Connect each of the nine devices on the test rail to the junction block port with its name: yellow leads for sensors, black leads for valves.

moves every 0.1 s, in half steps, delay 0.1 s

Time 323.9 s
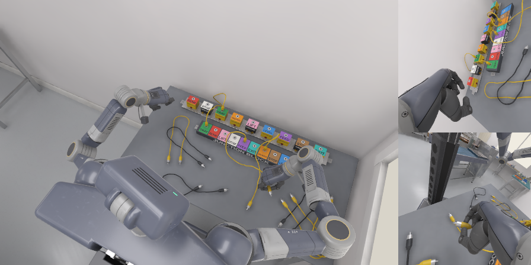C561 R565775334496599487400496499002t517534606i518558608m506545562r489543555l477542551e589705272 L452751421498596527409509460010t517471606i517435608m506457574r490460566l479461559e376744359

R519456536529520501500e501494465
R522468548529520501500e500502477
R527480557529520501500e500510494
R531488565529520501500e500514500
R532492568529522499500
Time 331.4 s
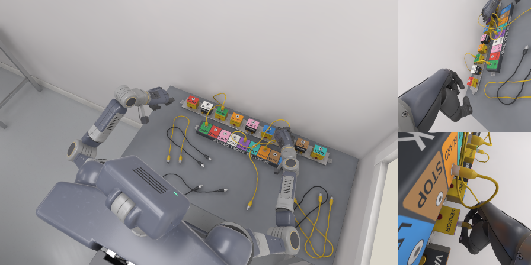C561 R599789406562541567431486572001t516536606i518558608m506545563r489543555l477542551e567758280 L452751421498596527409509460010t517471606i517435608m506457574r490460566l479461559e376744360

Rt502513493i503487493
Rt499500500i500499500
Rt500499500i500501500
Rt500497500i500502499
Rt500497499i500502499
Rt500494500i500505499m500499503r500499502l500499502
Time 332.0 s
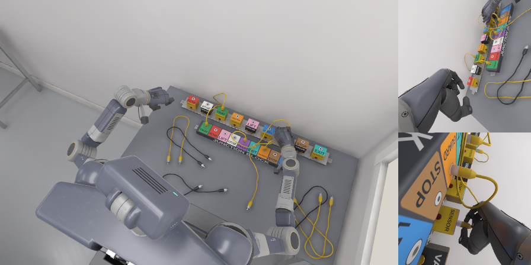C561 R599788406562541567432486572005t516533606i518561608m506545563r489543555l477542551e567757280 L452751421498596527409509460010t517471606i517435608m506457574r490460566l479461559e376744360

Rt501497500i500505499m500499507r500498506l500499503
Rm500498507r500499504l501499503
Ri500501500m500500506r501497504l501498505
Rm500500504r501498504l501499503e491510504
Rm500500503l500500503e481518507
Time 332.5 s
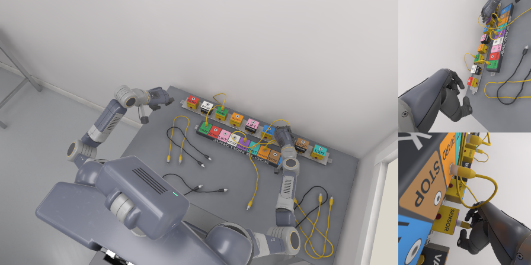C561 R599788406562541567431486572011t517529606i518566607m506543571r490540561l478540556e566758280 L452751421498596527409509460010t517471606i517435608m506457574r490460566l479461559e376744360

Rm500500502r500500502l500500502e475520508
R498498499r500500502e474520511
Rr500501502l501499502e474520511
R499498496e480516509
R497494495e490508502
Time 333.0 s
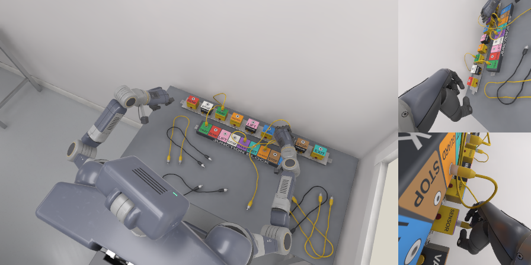C561 R599788406562541567431486572011t517529606i518566608m506543574r490540565l479539559e560764282 L452752421498596527409509460010t517471606i517435608m506457574r490460566l479461559e376744360

R494486493
R489476488
R484464479
R476452471
R468444465
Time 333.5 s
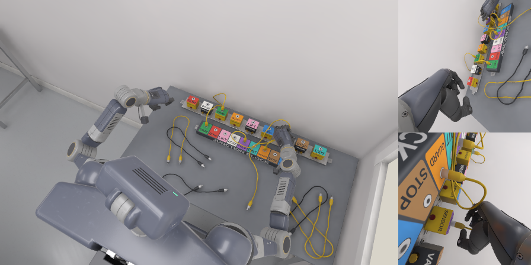C561 R596782403562541567432486572011t517529606i518566608m506543574r490540566l479539559e562763275 L452751421498596527409509460010t517471606i517435608m506457574r490460566l479461559e376744360

R461438458
R460434454
R462430456497500503500
R470436462492498508500
R481452472484496516500e515488509
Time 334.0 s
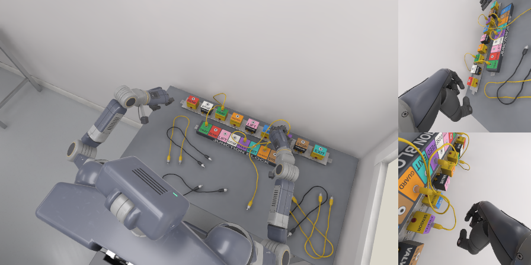C561 R585763391560544566431486571011t517529606i518566608m506543574r490540566l479539559e559766268 L452751421498596527409509460010t517471606i517435608m506457574r490460566l479461559e376744360

R491464480481496521500
R494472485479496522500
R495480489482496519500
R498488492490498511500
R499494496497500505500
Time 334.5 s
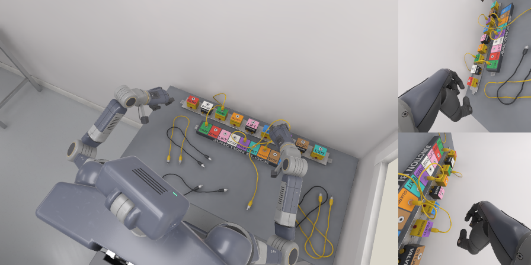C561 R583757387549563560431486571011t517529606i518566608m506543574r490540566l479539559e566760272 L452752421498596527409509460010t517471606i517435608m506457574r490460566l479461559e376744360

R500498498499500502500
hold
hold
hold
hold
B500503500
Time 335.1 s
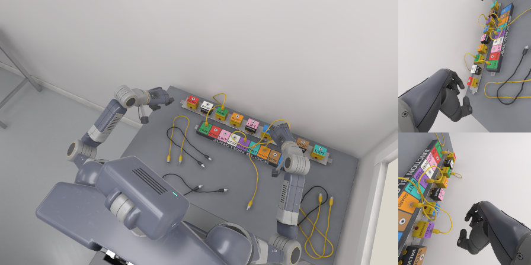C561 R583757387548565559432486572011t517529606i518566608m506543574r490540566l479539559e567759272 L452751421498596527409509460010t517471606i517435608m506457574r490460566l479461559e376744360

B500512500
B500525500
B500538500
B500548500
B500554500
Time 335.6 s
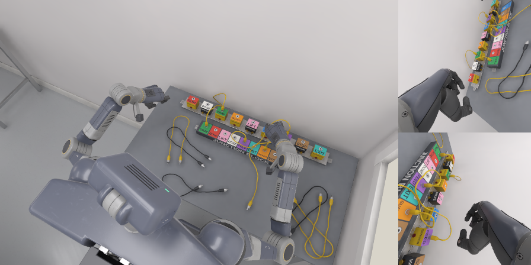C561 R569757394548565559432486572011t517529606i518566608m506543574r490540566l479539559e553759279 L439751427497596528409509460010t517471606i517435608m506457574r490460566l479461559e362744367

B500555500
B500552500
B500545500
B500535500
B500523500
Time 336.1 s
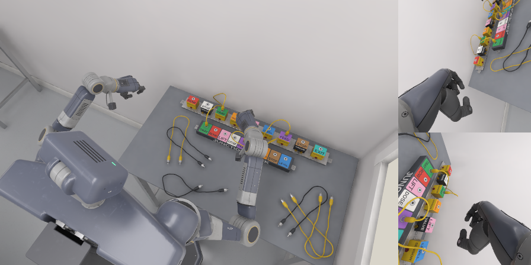C561 R545757406549565559432487572011t517529606i518566608m506543574r490540566l479539559e529759291 L415752439498596527409509460010t517471606i517435608m506457574r490460566l479461559e338744379

B500510500
hold
hold
hold
hold
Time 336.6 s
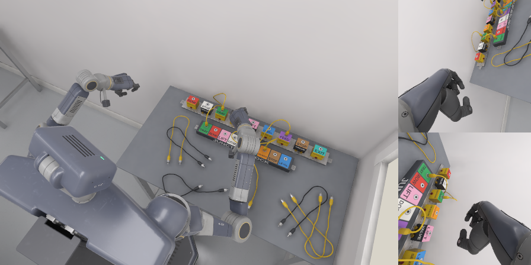C561 R544757407548565559432486572011t517529606i518566608m506543574r490540566l479539559e527759292 L413751440497596528408509461010t517471606i517435608m506457574r490460566l479461559e336744380

hold
hold
hold
hold
R502500493499500502500
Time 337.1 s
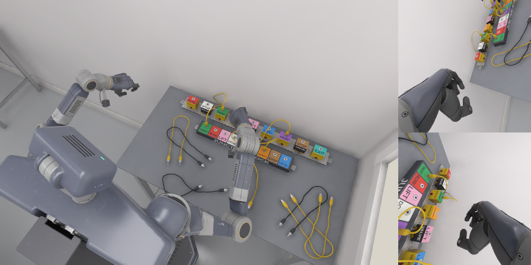C561 R542757407548565559432486572011t517529606i518566608m506543574r490540566l479539559e526759292 L412752441498596527409509460010t517471606i517435608m506457574r490460566l479461559e336744380

R502502485495498503500
R504504468488494509500
R509508452481492515500
R512512441476490520500
R513514435472488521500
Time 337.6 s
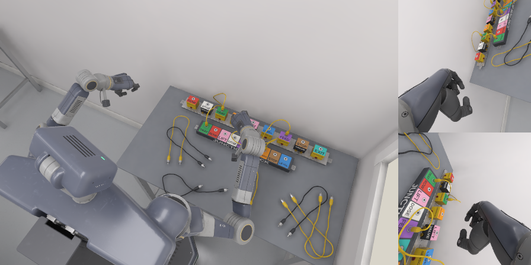C561 R544760397537577552429488569011t517529606i518566608m506543574r490540566l479539559e529757289 L412751441498596527409509461010t517471606i517435608m506457574r490460566l479461559e336744380

R512512433472488521500
R512512433472488521500
R513514435470488522500
R513516435470490520500
R513516435470490520500e521470493
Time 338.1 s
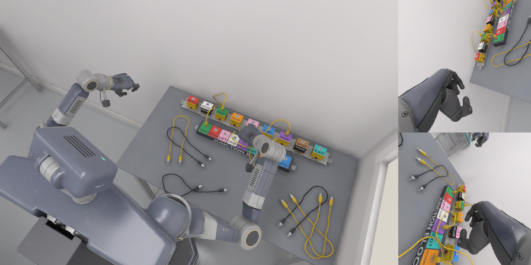C561 R547764379515594531424491564011t517529606i518566608m506543574r490540566l479539559e534751285 L412751441498596527409509461010t517471606i517435608m506457574r490460566l479461559e336744380

R513516435470490520500e521468495
R511516435469490518500
R511516435468490518500
R511516437468490518500
R511518437469490518500e518470500
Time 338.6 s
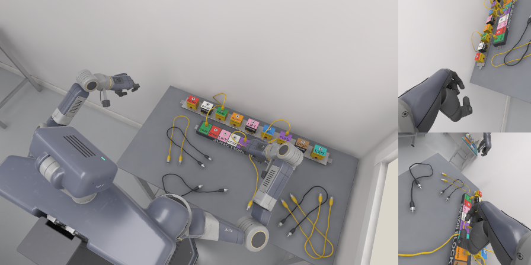C561 R549769361497600506419494559011t517529606i518566608m506543574r490540566l479539559e539744284 L412751441498596527409509460010t517471606i517435608m506457574r490460566l479461559e336744380

R509522438469490516500e523460492
R510526440468490514500e523454492
R509540446472492513500e518462498
R508556451474494513500e508482508
R508566457476494512500e499502521
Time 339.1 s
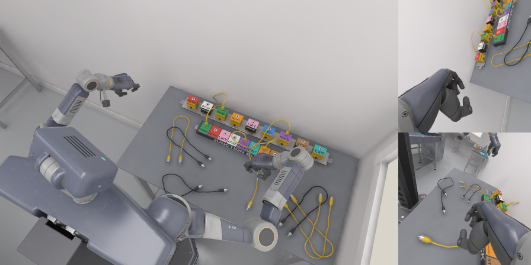C561 R551778344483596477415497553011t517529606i518566608m506543574r490540566l479539559e543735282 L412751441498596527409509461010t517471606i517435608m506457574r490460566l479461559e336744380

R505572462478494510500e497510530
R503570464479494507500
R502558467481496507500
R500538477489496505500
R500518490494498501500
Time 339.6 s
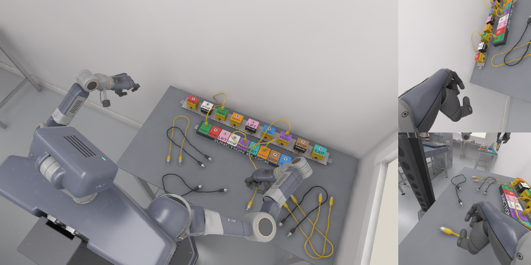C561 R553795334475587458413499549011t517529606i518566608m506543574r490540566l479539559e542738289 L412751441498596527409509460010t517471606i517435608m506457574r490460566l479461559e336744380

R499504496
R500500498
hold
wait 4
R496498499
hold
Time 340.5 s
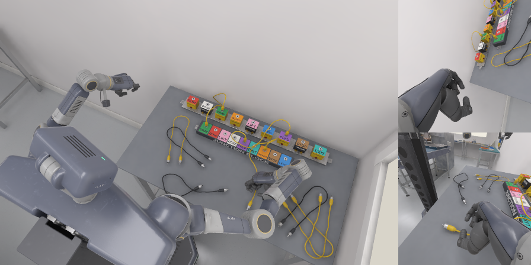C561 R553797333476587456413500549011t517529606i518566608m506543574r490540566l479539559e542738290 L412751441498596527409509460010t517471606i517435608m506457574r490460566l479461559e336744380

R498500499
hold
hold
R494506491
R489514480
R481526464500502500500
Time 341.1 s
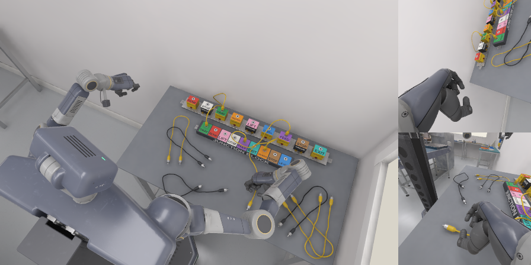C561 R552798332476587456413500549011t517529606i518566608m506543574r490540566l479539559e541740288 L412751441498596527409509460010t517471606i517435608m506457574r490460566l479461559e336744380

R476536454500504500500
R481540464
R489538482e493510496
R497528495
R498518499
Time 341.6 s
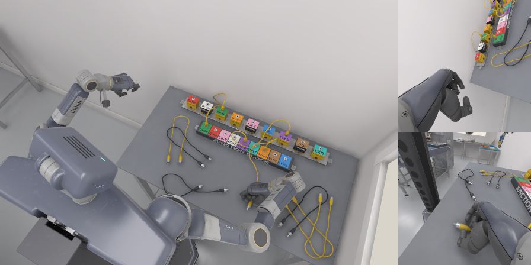C561 R548809324475587457414500550011t517529606i518566608m506543574r490540566l479539559e538745282 L412751441498596527409509460010t517471606i517435608m506457574r490460566l479461559e336744380

R498508499
Rt500500501
Ri499499500m500500501
hold
Rt500499501
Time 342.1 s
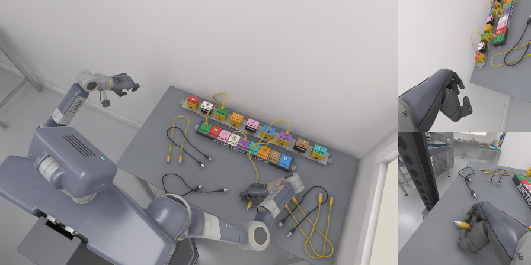C561 R548809324475587457414500550010t517529606i518565607m506543574r490540566l479539559e538745282 L412751441498596527409509460010t517471606i517435608m506457574r490460566l479461559e336744380

Rt500503501i500496501
Rt500504500i500495500
Ri501495500
Rt500503500i501495500
Rt500498500i501495500
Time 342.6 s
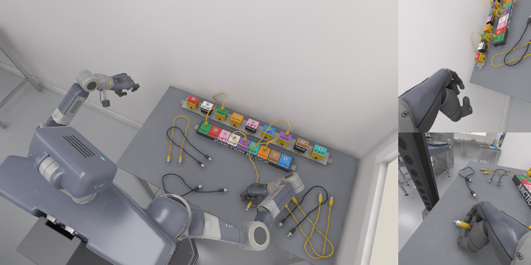C561 R548809324475587457413500550005t518532606i518561608m506543574r490540566l479539559e538745282 L412751441498596527409509460010t517471606i517435608m506457574r490460566l479461559e336744380

Ri500499500
Rt500505498i501495497m500500499r500500499l500500499
Rt500511496i501491495m500500497r500500497l500500497
Rt501514494i502488493
Rt501513494m500500497r500500497l501501497
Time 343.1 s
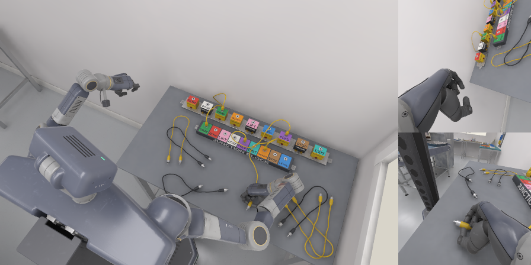C561 R548810324475587457414500550002t518533605i518558607m506543572r491540563l479539557e538745282 L412751441498596527409509461010t517471606i517435608m506457574r490460566l479461559e336744380

Rt501513494i503487493m500500497r500500497
Rm500500497l501501498
Rm500500497r499500497l500500498
hold
Rm500500497r500501497l500500498
hold
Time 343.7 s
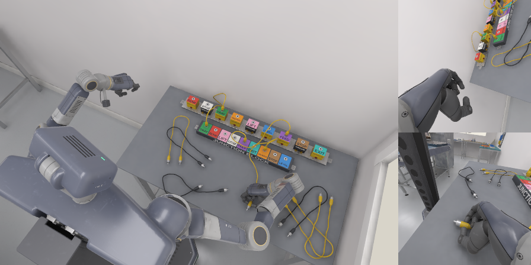C561 R548810324475587457414500550002t518534606i518558607m506544565r490541557l479540552e538745282 L412751441498596527409509461010t517471606i517435608m506457574r490460566l479461559e336744380

Rm500500497r500501498l500501498
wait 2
R500494500t502518490i504482489m500501499r499502499
R500488500t502520488i504481487
R501470504t502519489i504481488m500501499
R504452507502502500500t502515492i503485491m500501498r500501499l500501499
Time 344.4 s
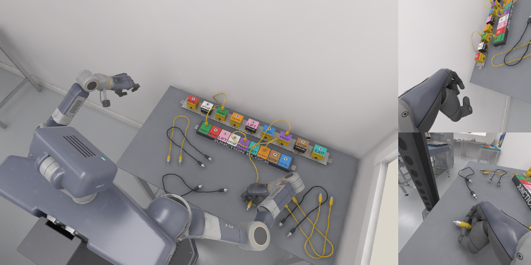C561 R548808325475587457414500550002t518534605i519558607m506545563r490543556l478541551e538744281 L412751441498596527409509460010t517471606i517435608m506457574r490460566l479461559e336744380

R503438512505504497500t501510495i502489494
R500428518511504493500t501509496i502490495e514470472
R498424525520508489500e515464459
R495420530527512483500t501511495i501488494m500500501e504474451
R494418533528512481500t501513493i501486492e497486455
